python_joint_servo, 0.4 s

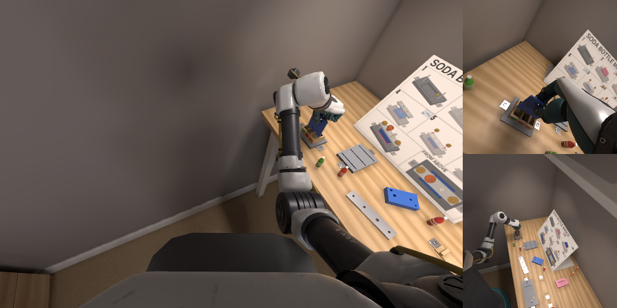R joints 31 -4 83 -41 -92 56, 550 -305 94, 4 -7 -100, 44 -90 8, 0, tips 15 41 124, 24 54 125, 7 53 125, -10 43 56, -22 42 51. Torso joints 425. Base. Camera 64 -3 615, 55 1 -84, 1 -100 0
arm.servo_j([0.549, -0.073, 1.448, -0.711, -1.610, 0.974])
arm.gripper.move(0.000)
arm.move_thumb(0.015, 0.041, 0.124)
arm.move_index(0.024, 0.054, 0.125)
arm.move_middle(0.007, 0.053, 0.125)
arm.move_ring(-0.010, 0.043, 0.056)
arm.move_little(-0.022, 0.042, 0.051)
torso.move(0.425)
base.move(0.000, 0.000, 0.000)

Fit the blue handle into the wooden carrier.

arm.servo_j([0.543, -0.070, 1.443, -0.708, -1.601, 0.981])
arm.move_thumb(0.017, 0.055, 0.119)
arm.move_index(0.023, 0.048, 0.123)
arm.move_middle(0.006, 0.045, 0.121)
arm.move_little(-0.021, 0.041, 0.051)
